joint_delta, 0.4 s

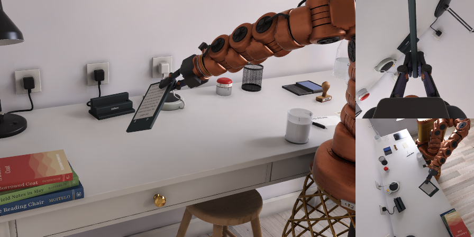R joints 26 3 -31 33 -63 -4 9, 502 -323 201, 44 -71 -56, 71 -11 69, 8. Torso joints 480. Camera 1046 821 636, -42 -82 -39, -90 44 3

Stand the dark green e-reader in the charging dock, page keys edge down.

R728489495470502431255492 T499
